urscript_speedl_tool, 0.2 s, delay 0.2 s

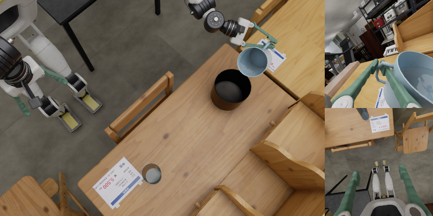R -356 779 277, 0 100 0, -71 0 -70, 124. L 433 988 568, 94 12 -32, -32 63 -70, 4. Camera 1278, -1 96 29, 100 1 0

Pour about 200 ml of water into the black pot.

speedl(in_tool([0.000, 0.000, 0.000, 0.00, 0.00, 0.00]), a=5) # right
rq_move(0) # right
speedl(in_tool([0.007, 0.008, -0.002, 0.05, 0.05, 0.12]), a=5) # left
rq_move(254) # left
